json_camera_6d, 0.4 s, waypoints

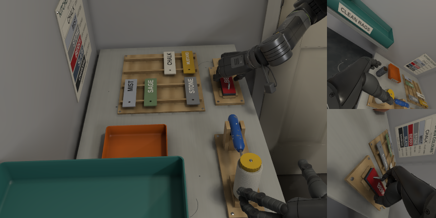R 206 -99 1162, 1 23 97, -100 4 0, 30, tips 15 16 124, 15 78 126, 6 43 71, -10 41 63, -22 40 56. L 186 119 597, -29 -33 90, 90 -41 14, 96, tips 15 12 123, 21 -106 124, 4 -106 125, -13 -107 122, -28 -104 102. Base. Camera 721, -3 -75 -66
{"right": {"position": [0.206, -0.099, 1.162], "rotation": [0.036, 0.973, -0.230, -0.999, 0.037, 0.000], "gripper": 0.030, "thumb": [0.015, 0.016, 0.124], "index": [0.015, 0.078, 0.126], "middle": [0.006, 0.043, 0.071], "ring": [-0.010, 0.041, 0.063], "little": [-0.022, 0.040, 0.056]}, "left": {"position": [0.186, 0.119, 0.597], "rotation": [-0.326, -0.850, -0.414, 0.900, -0.413, 0.139], "gripper": 0.096, "thumb": [0.015, 0.012, 0.123], "index": [0.021, -0.106, 0.124], "middle": [0.004, -0.106, 0.125], "ring": [-0.013, -0.107, 0.122], "little": [-0.028, -0.104, 0.102]}, "base": [0.000, 0.000, 0.000]}

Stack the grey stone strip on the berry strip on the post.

{"right": {"position": [0.186, -0.115, 1.139], "rotation": [0.034, 0.973, -0.228, -0.999, 0.037, 0.009], "gripper": 0.030, "thumb": [0.015, 0.016, 0.124], "index": [0.015, 0.078, 0.126], "middle": [0.006, 0.043, 0.073], "ring": [-0.010, 0.040, 0.066], "little": [-0.022, 0.040, 0.058]}, "left": {"position": [0.186, 0.119, 0.597], "rotation": [-0.326, -0.850, -0.414, 0.900, -0.413, 0.139], "gripper": 0.096, "thumb": [0.015, 0.012, 0.123], "index": [0.021, -0.106, 0.124], "middle": [0.004, -0.106, 0.125], "ring": [-0.013, -0.107, 0.122], "little": [-0.028, -0.104, 0.102]}, "base": [0.000, 0.000, 0.000]}
